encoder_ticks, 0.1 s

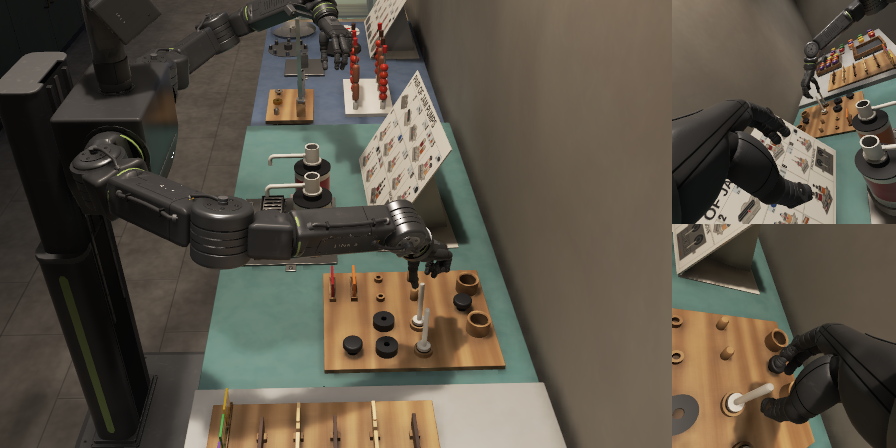R joints 99 45 -110 69 121 -46 -34, 644 -254 138, 0 0 -100, 70 71 0, 34, tips 13 16 105, 20 62 106, 5 63 105, -8 34 55, -18 33 50. L joints 84 75 -60 93 133 -75 -34, 477 297 335, 0 -39 -92, -51 79 -34, 54, tips 13 -6 105, 20 -73 105, 6 -73 105, -8 -34 55, -18 -33 50. Torso joints 680. Base. Camera 475 -1217 957, 0 81 -58, 100 -1 -1
3170,2564,792,2827,3429,1521,1657,34,13,16,105,20,62,106,5,63,105,-8,34,55,-18,33,50,3003,2903,1368,3110,3560,1197,1661,54,13,-6,105,20,-73,105,6,-73,105,-8,-34,55,-18,-33,50,680,0,0,2048

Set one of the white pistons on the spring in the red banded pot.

3129,2561,798,2821,3424,1550,1642,25,13,21,105,20,56,106,5,58,105,-8,34,55,-17,33,50,3003,2903,1368,3109,3560,1197,1661,54,13,-6,105,20,-73,105,6,-73,105,-8,-34,55,-18,-33,49,680,0,0,2048
